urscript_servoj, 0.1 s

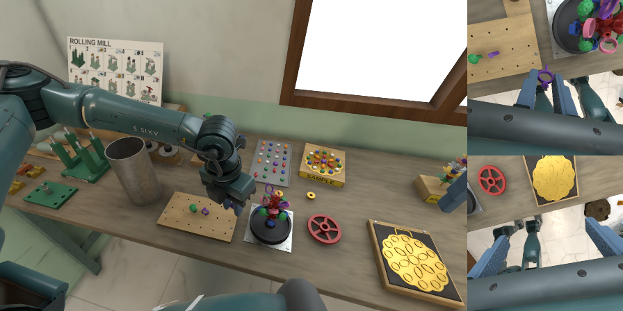R joints -26 123 34 117 -62 80 -138, 377 -299 286, 0 0 -100, 0 -100 0, 110. L joints 96 39 -106 120 -95 71 -120, 383 102 134, 7 -11 -99, -37 -93 8, 22. Torso joints 460. Base. Head 16 41. Camera 110 23 545, 72 20 -66, 27 -96 0
servoj([-0.4554, 2.1451, 0.5925, 2.0476, -1.0865, 1.3962, -2.4117]) # right
rq_move(0) # right
servoj([1.6774, 0.6832, -1.8452, 2.0985, -1.6545, 1.2343, -2.0952]) # left
rq_move(204) # left
set_torso([0.460])
set_base([0.000, 0.000, 0.0000])
set_head([0.2757, 0.7212])

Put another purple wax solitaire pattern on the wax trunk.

servoj([1.6967, 0.6700, -1.8193, 2.1453, -1.7246, 1.1983, -2.1301]) # left
rq_move(207) # left
